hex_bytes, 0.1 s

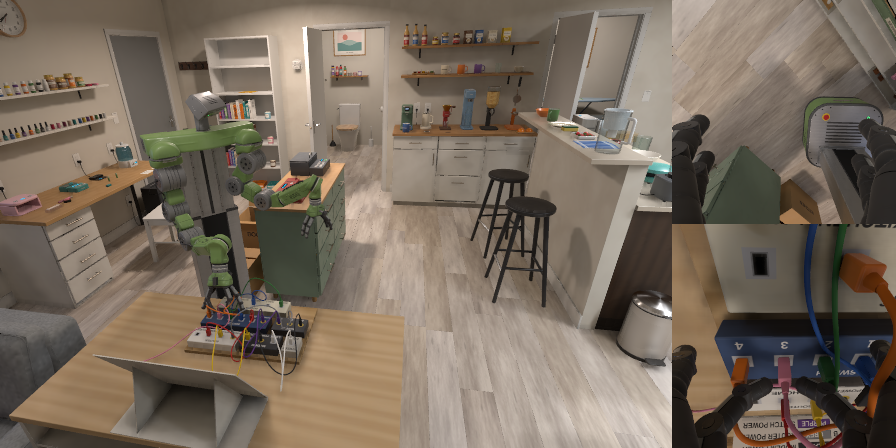R -492 920 1192, -2 92 -40, 99 -4 -12, 126, tips 18 -84 143, 18 82 143, -18 18 145, -18 -19 145. L -126 835 1701, 0 100 0, -82 0 -58, 126, tips 18 74 147, 18 -74 147, -18 -74 147, -18 74 147. Base. Camera 1775, -2 43 90, 100 4 0

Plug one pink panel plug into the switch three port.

80080080080080080000D80080C7FE8008008008007F38008007B0803800800800800800800000800800800800800800800800800800800800800800800
